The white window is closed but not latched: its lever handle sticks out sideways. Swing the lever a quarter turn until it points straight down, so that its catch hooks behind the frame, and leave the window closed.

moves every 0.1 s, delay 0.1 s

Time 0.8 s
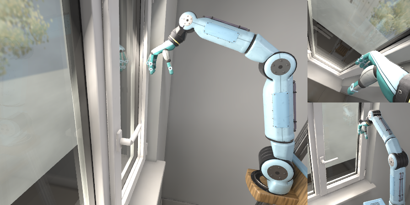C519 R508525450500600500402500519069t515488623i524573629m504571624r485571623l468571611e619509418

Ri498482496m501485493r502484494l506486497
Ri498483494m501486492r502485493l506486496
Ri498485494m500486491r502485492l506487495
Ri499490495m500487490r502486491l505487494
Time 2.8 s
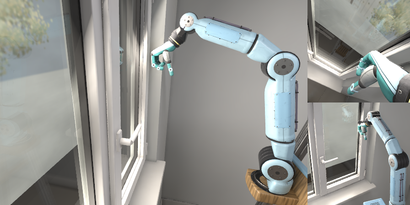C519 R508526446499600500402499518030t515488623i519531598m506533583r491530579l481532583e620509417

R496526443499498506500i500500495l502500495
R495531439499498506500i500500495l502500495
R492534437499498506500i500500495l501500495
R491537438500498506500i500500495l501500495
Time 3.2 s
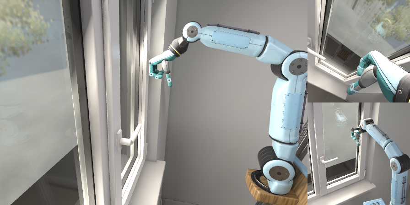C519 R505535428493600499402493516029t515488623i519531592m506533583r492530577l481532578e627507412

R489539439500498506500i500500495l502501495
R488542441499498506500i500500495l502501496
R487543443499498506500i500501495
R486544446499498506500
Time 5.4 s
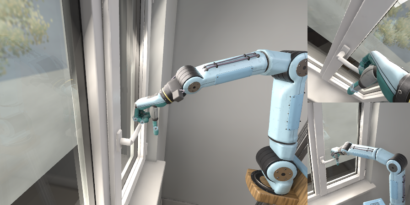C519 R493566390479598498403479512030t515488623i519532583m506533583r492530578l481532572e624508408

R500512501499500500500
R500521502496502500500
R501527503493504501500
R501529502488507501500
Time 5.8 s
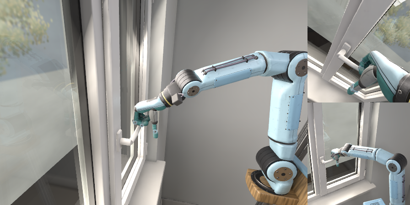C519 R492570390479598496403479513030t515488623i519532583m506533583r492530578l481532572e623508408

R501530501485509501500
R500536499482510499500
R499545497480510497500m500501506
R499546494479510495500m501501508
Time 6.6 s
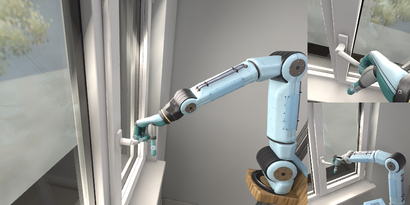C519 R492585386475590464408490538029t515488623i519531581m507532581r492530578l481532572e619508409

R496537472478503489500i501501505m498506511
R495533468478501489500i501502508m498507508
R495529465478499489500i501504510m499507504
R495523463479497489500i500506511m500505499
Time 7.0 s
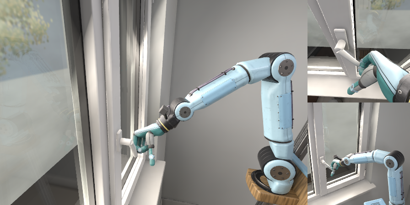C519 R491592380479581445410507544029t515488623i520528580m505535587r492530578l481532572e613510413

R495518464482496490500i500507510m501501495
R496514466485495492500i500507509m502496490
R497511470488495493500i500507508m501495495
R498509475i500507507m500497499
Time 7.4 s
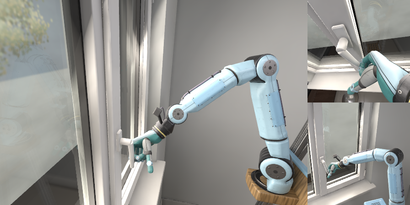C519 R490595373485569429411521540029t515488623i519527579m506536580r492530578l481532572e606513423

Ri501507507m500499503
Ri502506508
Ri503505510
R500505484i503505512
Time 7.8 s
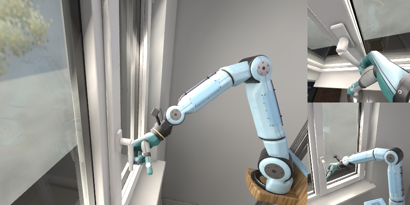C519 R490596371487565425411525538028t515488623i519528576m506534582r492530578l481532572e603515427

hold
R500505483i500506512
R499505481i498506512
R499505479i497506512
R499505477
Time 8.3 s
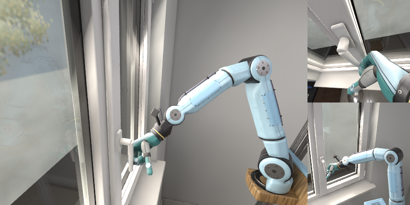C519 R489596370487565425411526538028t515488623i520527579m506534582r492530578l481532572e603515427

R499504476i498507510
R499503476i500507509
R499503476i502507507
R500500499500500500500i504506506
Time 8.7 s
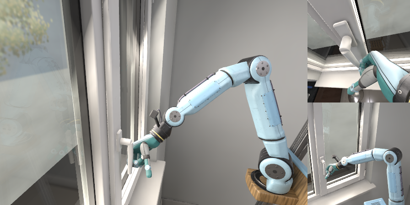C519 R489597368487564425411526538028t515488623i516527579m506534583r492530578l481532572e602515426

Ri504506507m500499500
Ri504506509
Ri503506509
Ri501506510
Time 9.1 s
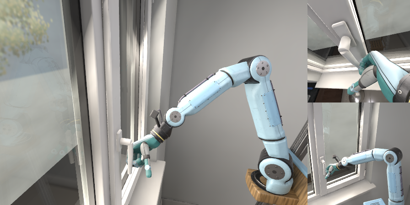C519 R489597369486564424411526538029t515488623i521531581m506533583r492530578l481532572e602515427

R500499496i499506510
R501499497i498504508
R503499502i498502505
R506500507i497500501
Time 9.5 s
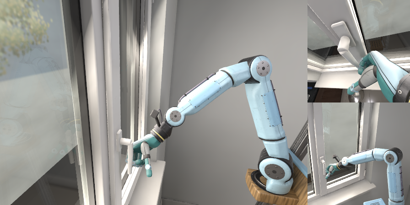C519 R489597369486564424411526538030t515488623i520533588m506533583r492530578l481532572e602515427

R512500510i497498495
R518499512i498497493
R523498509i501498495
R524499506
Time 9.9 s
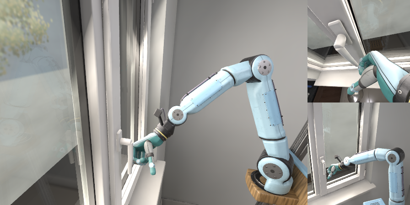C519 R493597372487564425411526538030t515488623i517532584m506533582r492530578l481532572e605514429

R518500503
R510500501
hold
hold
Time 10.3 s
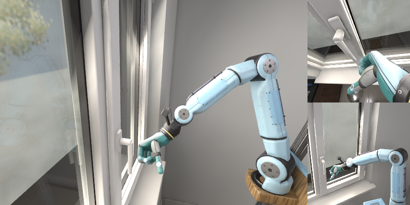C519 R498597373487564425411526538029t515488623i519531583m506533582r492530578l481532572e610513430

R509496498506498500500t500505501i501502507m500503507r499503508l501501506
R517494496511496500500t500517501i502534538m498536538r496536539l496517531
R526491493517494501500t500513501i502555542m498553541r494556542l492551537
R530491492519493501500t500504500i501555529m499552528r497561529l491561524
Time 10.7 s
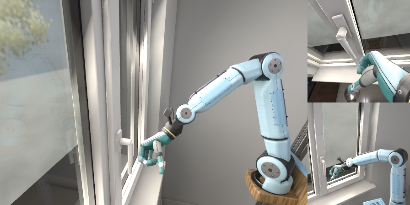C519 R501596372489570429410524537034t515498624i521545609m505548608r489545605l479539593e613512426

R531490493521493501500t501493500i500541507m500536508r500539508l495545504
R532490493520493501500t501491500i500523499m500522501r501521500l500520495
R528491494518494501500t500490499m500517501r501513500l501511495
R522493495514495500500i500508498l500508496
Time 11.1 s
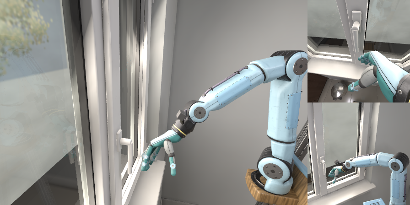C519 R511594370494584446407515534091t516493624i521600626m504599625r487599622l473594607e624508412

R513496497509497500500t499496499r500506500l499507496
Rl499506497
R503499500
hold
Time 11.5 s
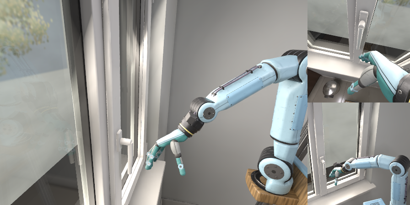C519 R515593370496589454406512533096t515488623i521606624m504606626r488607622l473601604e630507407

hold
hold
hold
hold
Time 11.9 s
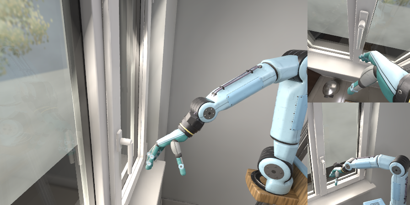C519 R516593370496589454406512532096t515488623i521606624m504606626r488607622l472604602e630507406

hold
hold
hold
hold
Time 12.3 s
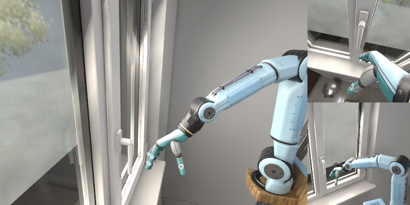C519 R516593370496589454406512532096t515488623i521606624m504606626r488607622l472604602e630507406

hold
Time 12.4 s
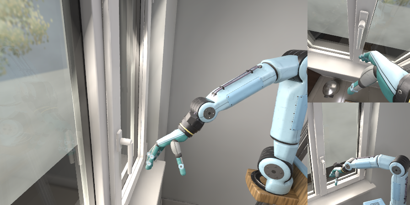C519 R516593370496589454406512532096t515488623i521606624m504606626r488607622l472604602e630507406

hold
hold
hold
hold
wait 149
done
